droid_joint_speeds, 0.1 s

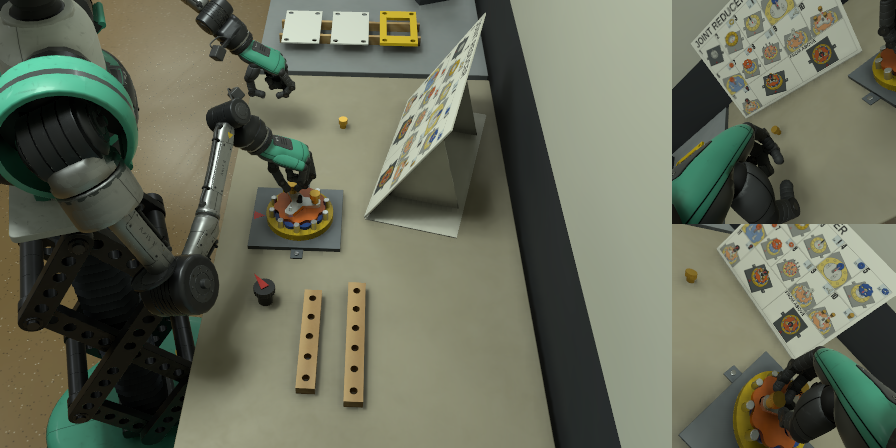R joints 20 18 -57 118 -10 -96 63, 375 -5 80, 3 -1 -100, 99 -12 3, 9, tips 5 33 122, 24 61 125, 4 54 123, -9 40 61, -21 40 54. L joints 86 83 -114 126 43 -36 45, 396 258 100, 1 0 -100, -94 34 -1, 11, tips 17 -28 106, 17 -66 108, 6 -44 74, -10 -40 66, -21 -39 59. Torso joints 363. Base. Camera 141 -1041 1051, 21 67 -72, 95 -30 0

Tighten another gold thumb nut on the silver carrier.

[-0.01, 0.01, 0.00, 0.01, 0.00, 0.00, 0.00, 0.76, 0.042, -0.040, 0.018, 0.001, 0.044, 0.005, 0.000, 0.090, 0.010, 0.001, 0.000, 0.019, -0.002, 0.001, 0.023, 0.00, 0.00, 0.00, 0.01, -0.01, -0.01, 0.01, 0.88, 0.000, 0.000, 0.000, 0.000, 0.000, 0.000, 0.000, 0.000, 0.000, 0.000, 0.000, 0.000, 0.000, 0.000, 0.000, 0.000, 0.000, 0.000, 0.00]
